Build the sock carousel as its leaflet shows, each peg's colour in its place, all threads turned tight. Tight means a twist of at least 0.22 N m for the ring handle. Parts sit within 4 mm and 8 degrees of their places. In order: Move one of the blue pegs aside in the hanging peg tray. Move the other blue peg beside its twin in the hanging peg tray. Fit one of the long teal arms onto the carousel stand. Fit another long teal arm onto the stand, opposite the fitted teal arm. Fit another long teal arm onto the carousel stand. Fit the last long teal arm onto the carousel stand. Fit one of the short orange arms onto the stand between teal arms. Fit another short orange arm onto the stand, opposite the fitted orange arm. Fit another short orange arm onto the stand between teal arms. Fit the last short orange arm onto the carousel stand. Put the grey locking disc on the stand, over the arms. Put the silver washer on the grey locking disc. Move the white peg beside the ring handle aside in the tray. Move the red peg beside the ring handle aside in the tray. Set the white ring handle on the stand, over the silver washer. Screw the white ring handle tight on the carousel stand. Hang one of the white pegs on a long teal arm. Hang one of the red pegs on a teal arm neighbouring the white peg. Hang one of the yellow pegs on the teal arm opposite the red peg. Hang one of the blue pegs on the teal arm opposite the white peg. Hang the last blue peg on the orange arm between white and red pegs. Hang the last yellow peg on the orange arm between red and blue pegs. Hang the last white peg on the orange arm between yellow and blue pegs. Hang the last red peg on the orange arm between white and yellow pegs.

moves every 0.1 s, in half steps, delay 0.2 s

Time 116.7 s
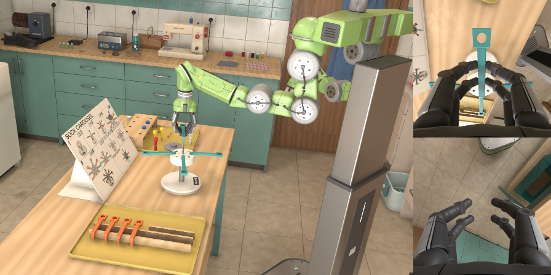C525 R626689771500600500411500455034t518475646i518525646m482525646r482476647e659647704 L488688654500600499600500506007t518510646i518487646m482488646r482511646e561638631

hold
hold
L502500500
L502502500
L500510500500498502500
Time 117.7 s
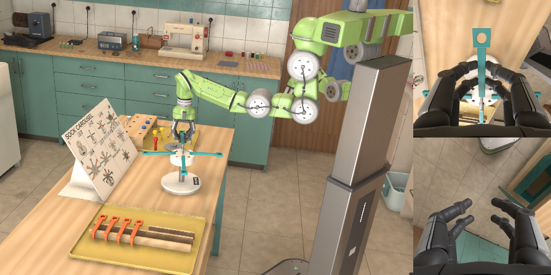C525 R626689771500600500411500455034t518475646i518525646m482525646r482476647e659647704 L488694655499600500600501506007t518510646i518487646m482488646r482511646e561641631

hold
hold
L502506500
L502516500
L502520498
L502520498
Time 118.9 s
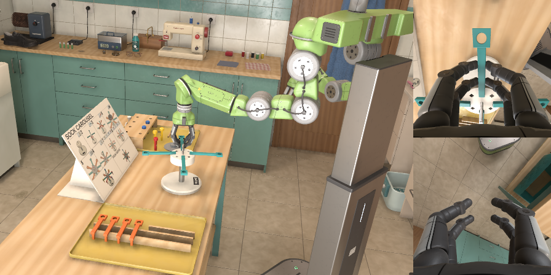C525 R626689771500600500411500455034t518475646i518525646m482525646r482476647e659647704 L488699655499600500600501506007t518510646i518487646m482488646r482511646e561643631

Lt500501500i500499500m500499500r500501500
Lt500501499i500498499m500499499r500501499
Lt500501499i500498499m500498499r500501499
Lt500505500i500495500m500495500r500505500
Lt500506500m500494500r500506500
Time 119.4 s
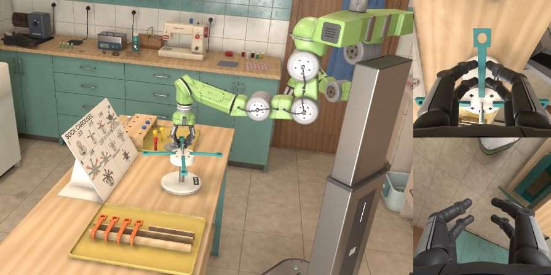C525 R626689771500600500411500455034t518475646i518525646m482525646r482476647e659647704 L488699655499600500600501506013t518513646i518485646m482486646r482514646e561643631

Li500497500m500496500
Lt500502500m500499500r500502500
L502494498m500500501
L502472498
L496450502
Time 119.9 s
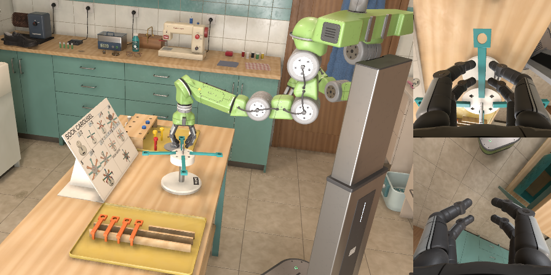C525 R626689771500600500411500455034t518475646i518525646m482525646r482476647e659647704 L488699655499600500600501506023t518519646i518481646m482481646r482519646e561643631

L468450514
L440464526500502498500
L452480522
L480492508
hold
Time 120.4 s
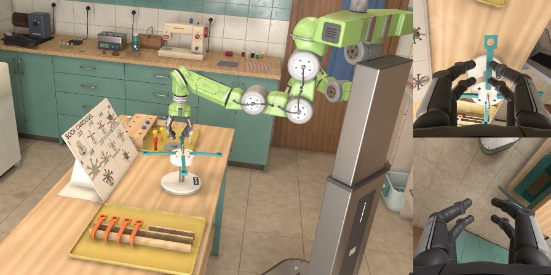C525 R627689771500600500411500455034t518475646i518525646m482525646r482476647e659647705 L480690658500600500600500506023t518519646i518480646m482481647r482519646e551636634

hold
hold
hold
B499502500
B496508500
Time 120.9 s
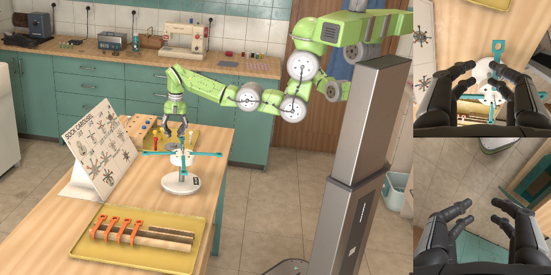C525 R627689771500600500411500455034t518475646i518525646m482525646r482476647e659647704 L479689658500600500600500506023t518519646i518480646m482481647r482519646e551636634

B492517499
B488526499
B484534499
B480541498
B476548498
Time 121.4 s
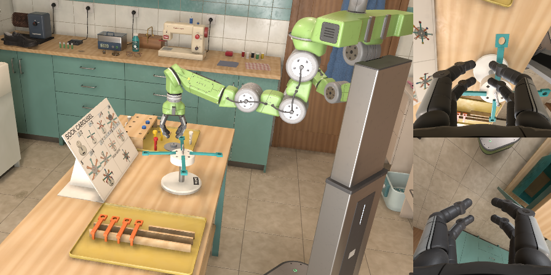C525 R624690764500600500411499455034t518475646i518525646m482525646r482476647e655647694 L475689652500600499600500505023t518519646i518480646m482481647r482519646e547636624

B474553498
B472558498
B471560497
B470562497
B470562497
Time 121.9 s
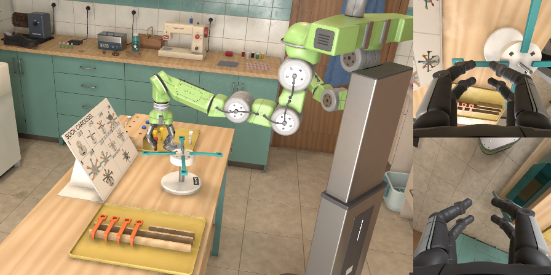C525 R613689735500600500410500456034t518475646i518525646m482525646r482476647e643647665 L464689624500600500600500505023t518519646i518480646m482481647r482519646e535636596

B470562498
B472560498
B474556498
B475551498
B478544498
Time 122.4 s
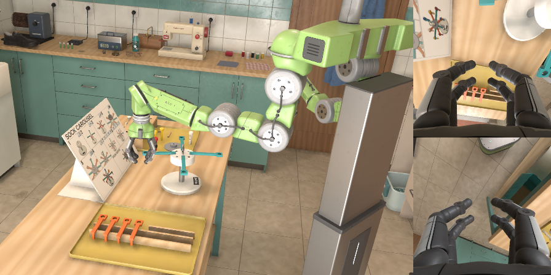C525 R599689702500600500410500457034t518475646i518525646m482525646r482476647e630647632 L449690592500600500600500504023t518519646i518480646m482481647r482519646e520636564

B482538498
B486530499
B489522499
B493513499
hold
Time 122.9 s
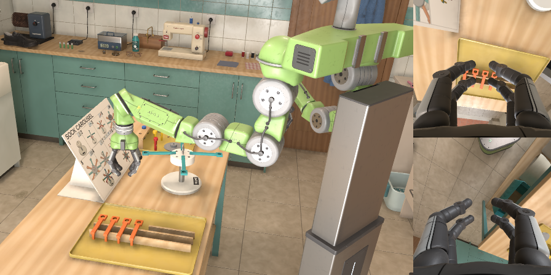C525 R591689681500600500410500457034t518475646i518525646m482525646r482476647e622647613 L440690572500600500600500503023t518519646i518480646m482481647r482519646e512636546

hold
hold
hold
hold
hold
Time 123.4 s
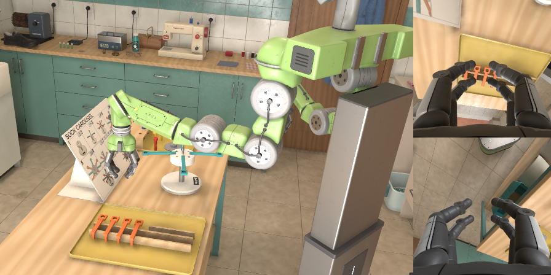C525 R590690680500600500410500457034t518475646i518525646m482525646r482476647e621647612 L440690571500600500600500503023t518519646i518480646m482481647r482519646e512636545

L506510482500502500500
L512524472500504500500
L522544454500508500500
L532558438500512500500
L540570424500514500500
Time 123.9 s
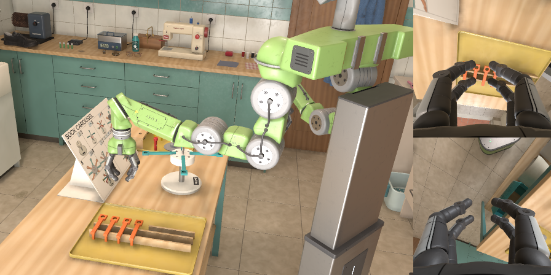C525 R590689679500600500410500457034t518475646i518525646m482525646r482476647e621647612 L441693567500600500600500501023t518519646i518480646m482481647r482519646e515639542

L542574422500514500500
L544576424500512500500
L544570434500512500500
L536554450500510500500
L524534468500506500500
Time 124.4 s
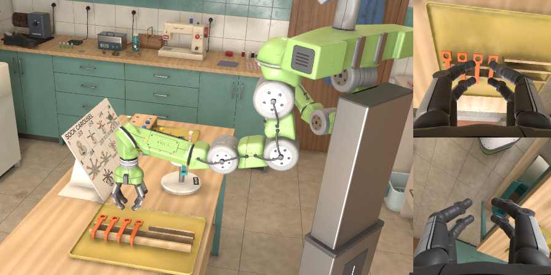C525 R590689679500600500410500457034t518475646i518525646m482525646r482476647e621647612 L451712548500600500599500489023t518519646i518480646m482481647r482519646e528651533

L512516486
L504504496
L502500498
hold
L502500498
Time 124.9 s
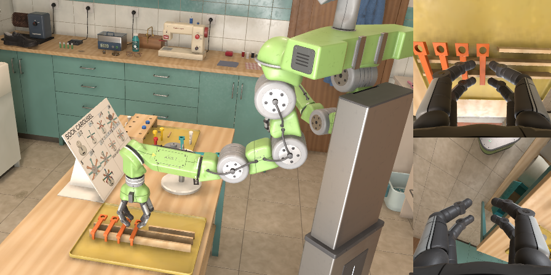C525 R590689679500600500410500457034t518475646i518525646m482525646r482476647e621647612 L455719542500600501599500485023t518519646i518480646m482481647r482519646e531653532

L502514500500498500500
L502530500500496500500
L502536500
L502530500
L502518498500500502500
L502506498
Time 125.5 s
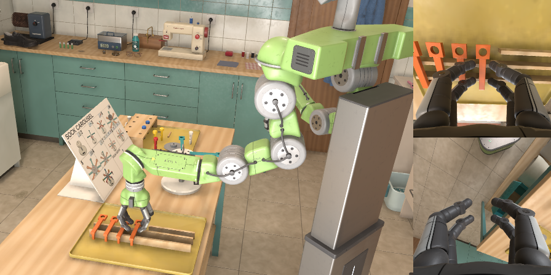C525 R590689679500600500410500457034t518475646i518525646m482525646r482476647e621647612 L455725542501600501599499487023t518519646i518480646m482481647r482519646e531655532

hold
hold
Lt500496501i500504501m500506500r500496501
hold
Lt500495500i500505500m500506500r500496500
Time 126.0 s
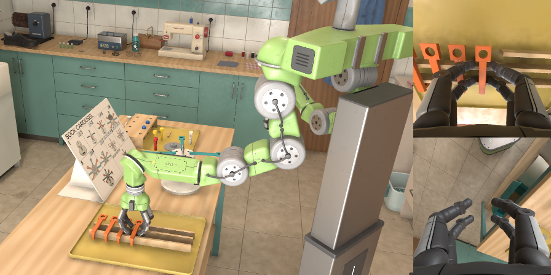C525 R590689679500600500410500457034t518475646i518525646m482525646r482476647e621647612 L455727542500600500599500487023t518519646i518481646m482481647r482519646e531656532

Lt500494500i500506500m500506500r500494500
Lt500494500i500506500r500494500
Lt500499500i500506500m500501500r500497500
Lt500488494i500518491m500519491r500483492
Lt500478487i500532480m500533480r500469481
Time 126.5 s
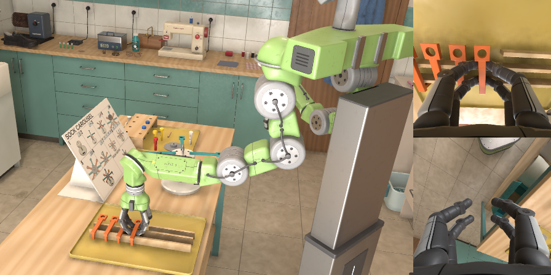C525 R590689679500600500410500457034t518475646i518525646m482525646r482476647e621647612 L455727542500600500599500487011t518513648i518486648m482487648r482514648e531656532

L502488498t500476486i500533479m500535478r500467480
L502464498t500475486i500534479m500536477r500466479
L502446500t500471483i500539473m500541471r500461473
L502442500t500470481i500541471m500543469r500459471
L502456500i500541470m500543468
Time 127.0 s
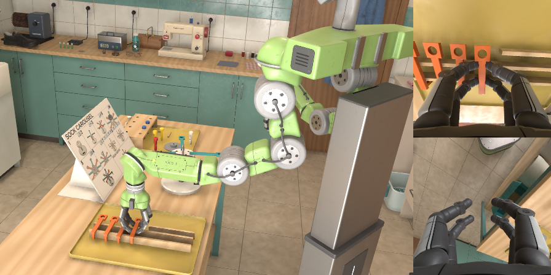C525 R590689679500600500410500457034t518475646i518525646m482525646r482476647e621647612 L455722542500600500599500487008t518511646i518488646m482489646r482512646e532654532

L502478498r500459471
L502494498
hold
hold
hold
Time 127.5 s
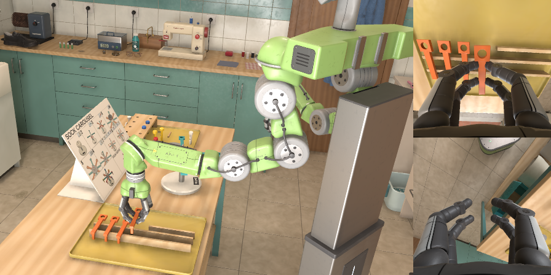C525 R590689679500600500410500457034t518475646i518525646m482525646r482476647e621647612 L455715542500600500599500487007t518511646i518488646m482489646r482512646e532652532

L504496506500510500500
L504492514500522500500
L508488526500540500500e500506506
Re500500502 L510484536500556500500e502508508
L514482542500566500500
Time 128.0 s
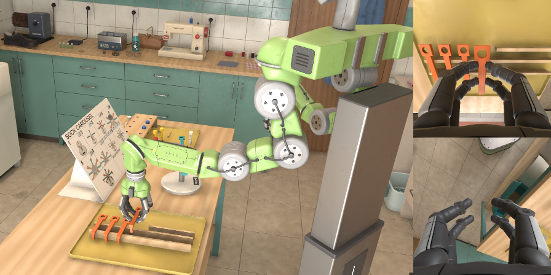C525 R590689679500600500410500457034t518475646i518525646m482525646r482476647e621647612 L455714544500600500597500476007t518511646i518488646m482489646r482512646e532652533

L514480544500570500500
L514482544500572498500
L514480544500572498500
L514480544502570500500
L516480546502572500500
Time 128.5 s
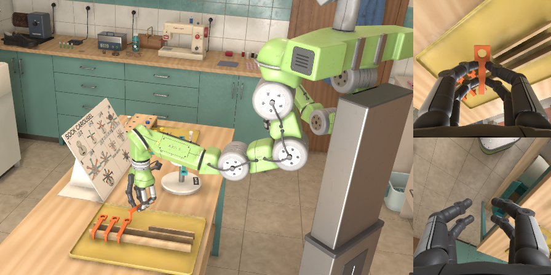C525 R590689679500600500410500457034t518475646i518525646m482525646r482476647e621647612 L458709556500600500565499424007t518511646i518488646m482489646r482512646e532652535

L516482544500572500500
L514480544500572500500
L514480544500572498500
L514480546500572498500
L514480548502572500500
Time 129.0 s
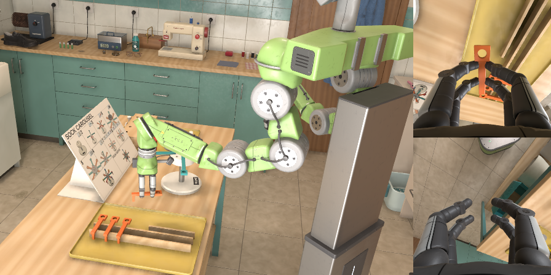C525 R590689679500600500410500457034t518475646i518525646m482525646r482476647e621647612 L462704568500600500504500400007t518511646i518488646m482489646r482512646e532652539

L514480548502572500500
L512480548500572500500
L512480548500572500500
L514480550502572498500
L514480550502572498500
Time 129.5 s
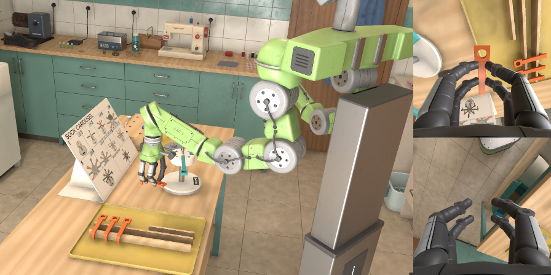C525 R590689679500600500410500457034t518475646i518525646m482525646r482476647e621647612 L465700581500600499441500419007t518511646i518488646m482489646r482512646e530652543

L514480552502570500500
L514480552502570500500
L514480552500572500500
L516480554500572500500
L516480556502572500500
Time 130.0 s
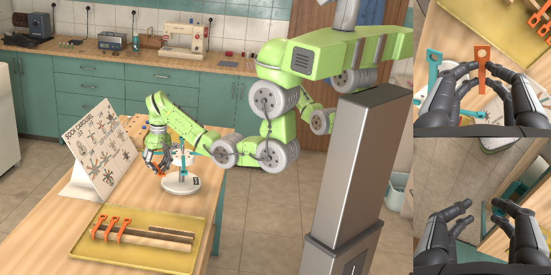C525 R590689679500600500410500457034t518475646i518525646m482525646r482476647e621647612 L469695595501600500404501472007t518511646i518488646m482489646r482512646e527650550

L518480556502572500500
L520480556502572500500
L520482554502570500500e494484532
L518486548502562500500e494486528
Re498498502 L516496538502550500500e496498526
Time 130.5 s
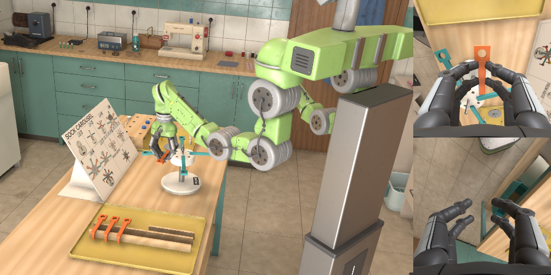C525 R590689680500600500410500457034t518475646i518525646m482525646r482476647e621647612 L473690610501600500408501538007t518511646i518488646m482489646r482512646e525648559

L512504524502532500500
L506504510502516500500
L502502502
hold
hold
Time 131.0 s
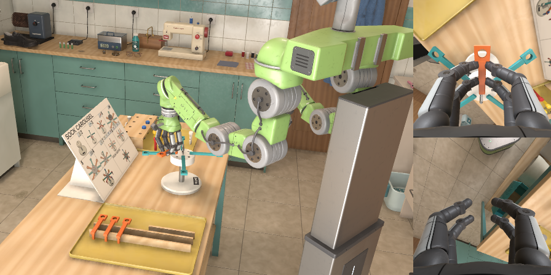C525 R590689680500600500410500457034t518475646i518525646m482525646r482476647e621647612 L476690618501600500425501566007t518511646i518488646m482489646r482512646e525648562

hold
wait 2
L500500498
L500498498498500502500
L500498498
L502498498500500500500
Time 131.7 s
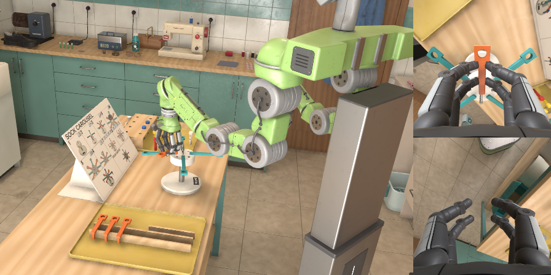C525 R590689680500600500410500457034t518475646i518525646m482525646r482476647e621647612 L475690618501600500425501566007t518511646i518488646m482489646r482512646e525648562

hold
L502504498
L504514500500502500500
L506520500
L504520500
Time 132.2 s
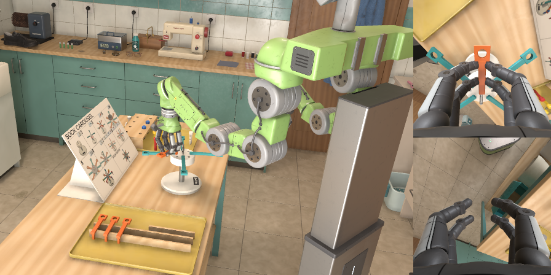C525 R590689680500600500410500457034t518475646i518525646m482525646r482476647e621647612 L476691618501600500425501566007t518511646i518488646m482489646r482512646e525649562

L502514498
hold
hold
hold
L502508498
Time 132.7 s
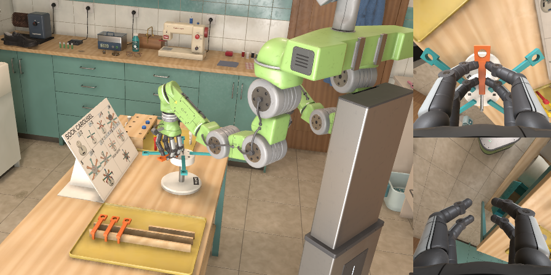C525 R590689680500600500410500457034t518475646i518525646m482525646r482476647e621647612 L476695618501600499425501566007t518511646i518488646m482489646r482512646e525651562

L502516498
L502520498
L502520498
L502512498
hold
hold
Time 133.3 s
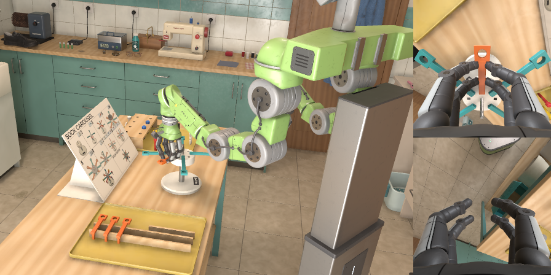C525 R590689680500600500410500457034t518475646i518525646m482525646r482476647e621647612 L476699618501600499425501566007t518511646i518488646m482489646r482512646e526653561

Lt500477488i500534480m500535479r500467480
Lt500492497i500513495m500513495r500487495
Lt500501500i500500501m500500501r500500501
Lt500501500i500499500m500499500r500501500
Lt500501499i500499499m500499499r500501499
Lt500501499i500498499m500498499r500501499
Lt500505500i500495500m500494500r500504500
Lt500506500i500494500m500493500r500505500
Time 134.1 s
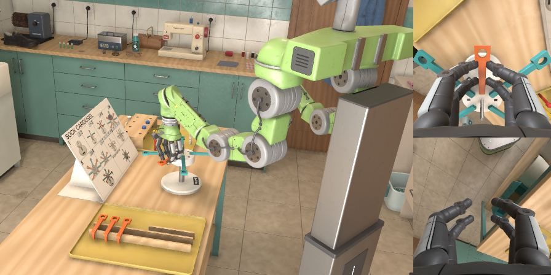C525 R590689679500600500410500457034t518475646i518525646m482525646r482476647e621647612 L476699618501600500425501566013t518514646i518486646m482486646r482515646e526653561

L500498498t500504500i500496500m500495500
Lt500501500m500498500r500502500
L500496498
L502488498
L500478498
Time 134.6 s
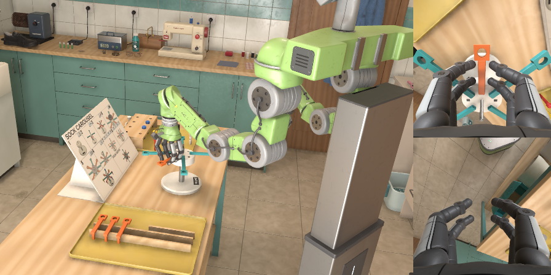C525 R590689680500600500410500457034t518475646i518525646m482525646r482476647e621647612 L476699618501600500425501566023t518519646i518480646m482480646r482519646e526653561

L498466490500498500500
L492458478500496500500
L482466454500492500500
L470480430500486500500
L460496410500482500500
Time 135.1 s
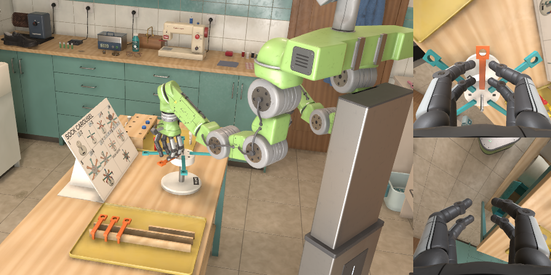C525 R590689680500600500410500457034t518475646i518525646m482525646r482476647e621647612 L475692615500600500424500565023t518519646i518480646m482480646r482519646e525649559

L458510400498480500500
L460526396498478500500
L460536398498478500500
L462544402500478500500
L462548404500478502500
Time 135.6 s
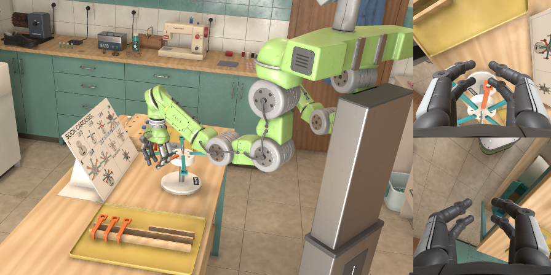C525 R590689679500600500410500457034t518475646i518525646m482525646r482476647e621647612 L464694591501600500414500550023t518519646i518480646m482480646r482519646e525653548

L462550404498478502500
L462550404498478500500
L460550404498478502500
L458550406500478502500
L462546410500480502500
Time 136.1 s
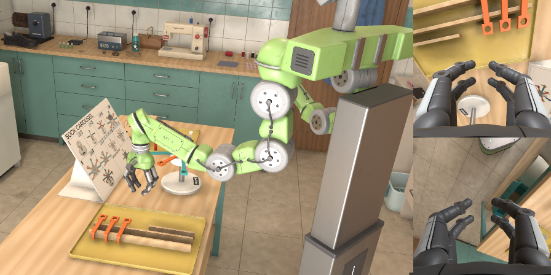C525 R590689679500600500410500457034t518475646i518525646m482525646r482476647e621647612 L453707565501600500405501532023t518519646i518480646m482480646r482519646e524660539

L466540418498482502500
L476532436498486502500
L486520460498492502500
L494508480
L500500494500498502500
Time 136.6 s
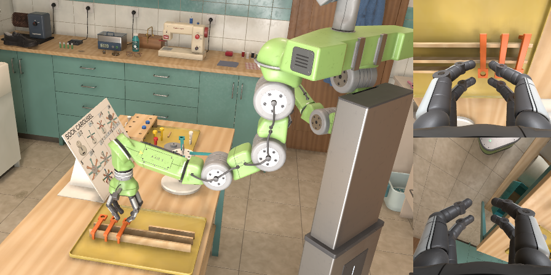C525 R590689679500600500410500457034t518475646i518525646m482525646r482476647e621647612 L444718545501600500401501516023t518519646i518480646m482480646r482519646e520663534

hold
hold
hold
hold
L502498500
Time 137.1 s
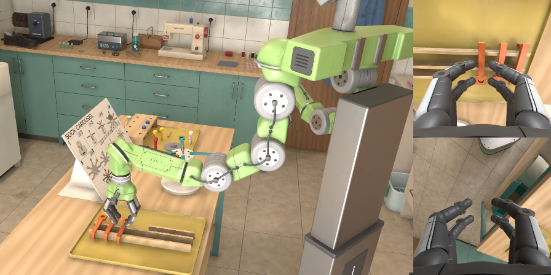C525 R590689679500600500410500457034t518475646i518525646m482525646r482476647e621647612 L444719544500600500401500515023t518519646i518480646m482480646r482519646e520663534

hold
hold
L508500510t500507500i500494500m500494500r500507500
L510502518
L508502514
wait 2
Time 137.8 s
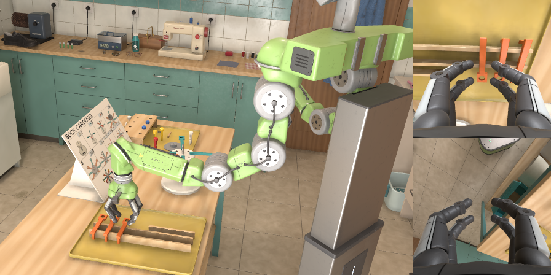C525 R590689679500600500410500457034t518475646i518525646m482525646r482476647e621647612 L445719546500600500401500515034t518525646i518475646m482475646r482525646e521663534

L502498498
L502498496t500499500i500502500m500503500r500498500
L502498488t500496500i500505500m500505500r500496500
L500500480r500496500
L500500484t500497500i500504500m500504500r500496500
Lt500501500i500501500m500501500r500499500
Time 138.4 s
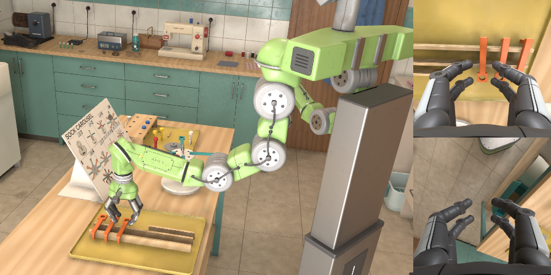C525 R590689679500600500410500457034t518475646i518525646m482525646r482476647e621647612 L445719545500600500401500515031t518523646i518477646m482477647r482524646e521663534

Lt500492498i500513496m500513496r500488496
Lt500499500i500501500m500501500r500499500
Lt500494498i500509497m500509497r500491497
L502506500t500485494i500521490m500521490r500478491
L502522500t500501502i500496502m500496502r500503502
